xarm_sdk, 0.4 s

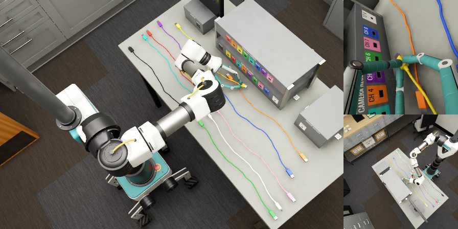R 655 -124 33, 37 -71 -60, -27 53 -80, 5, tips 0 -3 197, 11 4 198, -11 4 199. Base. Camera 144 -611 1428, 11 38 -92, 79 -60 -15
arm.set_servo_cartesian([654.8, -124.4, 32.8, -126.7, 0.3, -152.4])
arm.set_gripper_position(23)
arm.move_thumb(0.0, -2.8, 196.5)
arm.move_index(10.9, 3.6, 198.4)
arm.move_middle(-11.1, 4.4, 198.7)
base.move(0.0, 0.0, 0.0)

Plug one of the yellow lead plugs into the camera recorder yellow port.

arm.set_servo_cartesian([645.0, -83.8, 55.8, -125.9, 0.1, -139.2])
arm.set_gripper_position(91)
arm.move_thumb(0.0, 11.2, 190.6)
arm.move_index(-14.9, -8.5, 186.4)
arm.move_middle(15.8, -9.4, 186.3)
base.move(0.0, -0.1, 0.0)
